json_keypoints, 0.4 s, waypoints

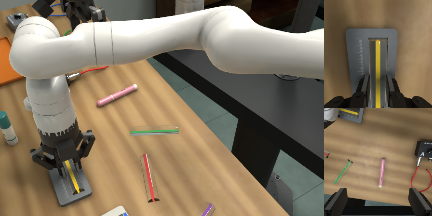R 504 -205 236, 0 0 -100, 0 -100 0, 85. L 665 -80 39, 2 0 -100, -97 24 -2, 23. Camera 810 401 679, -46 -53 -71, -76 66 0
{"right": {"points": [503.4, -204.8, 356.3, 503.6, -152.1, 236.3, 503.6, -257.4, 236.3]}, "left": {"points": [662.0, -79.9, 159.2, 644.0, -74.9, 38.7, 685.6, -85.3, 39.7]}}

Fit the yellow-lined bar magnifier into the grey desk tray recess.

{"left": {"points": [661.1, -80.9, 155.0, 653.7, -78.7, 34.8, 674.3, -83.8, 35.3]}}
